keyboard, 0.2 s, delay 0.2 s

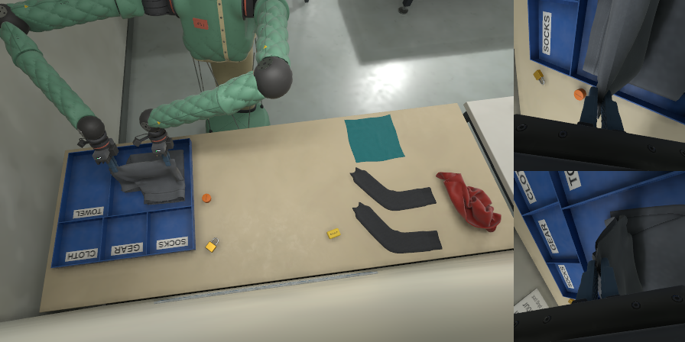R -630 1051 442, 5 91 -42, -11 42 90, 6. L -406 1050 470, 5 91 -42, -11 42 90, 8. Base. Camera 1237, -2 93 37, 100 2 0

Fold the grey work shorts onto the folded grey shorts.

R> a3 f15 w14 k1 x2 L> a3 f15 w14 k2 x2
